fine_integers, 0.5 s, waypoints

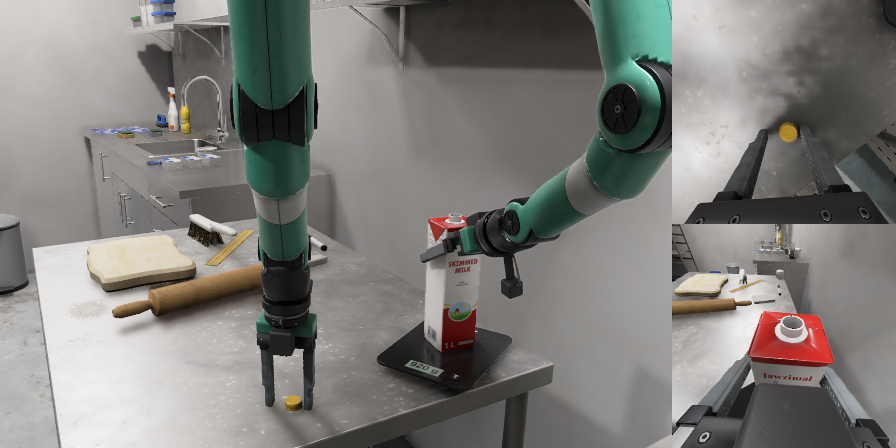R 241 -260 181, 85 -22 -48, -26 -97 -1, 80. L 236 61 13, 5 -3 -100, -67 -74 -1, 47. Base. Camera -465 434 510, 81 -53 -27, -55 -84 0
24122,-26031,18126,25740,-3387,15317,8000,23643,6073,1275,29233,-11222,855,4735,0,0,0

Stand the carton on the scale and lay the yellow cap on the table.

22498,-25890,18438,25730,-3352,15296,8000,22926,5804,1471,29159,-11130,1466,4970,2,-5,1
